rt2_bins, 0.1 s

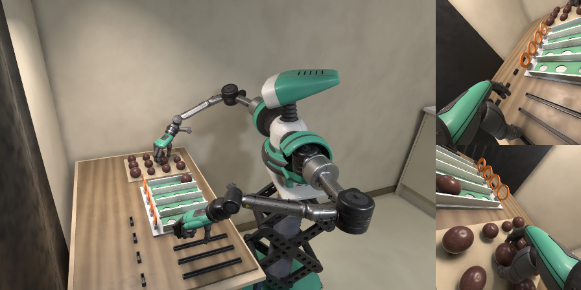R 590 -269 898, 11 13 -99, 66 73 17, 49, tips 15 15 124, 24 79 125, 7 79 125, -10 40 64, -21 40 57. L 465 378 978, 9 -3 -100, -94 34 -10, 71, tips 14 -4 125, 24 -90 126, 7 -89 125, -10 -40 66, -21 -39 59. Base. Camera 501 1096 1681, -13 -88 -45, -99 12 4

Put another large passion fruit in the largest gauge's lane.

0 127 131 136 128 128 128 168 128 128 128 128 127 128 128 127 128 128 128 127 128 128 128 128 128 128 128 128 128 67 128 128 128 128 128 128 128 128 128 128 128 128 128 128 128 128 128 128
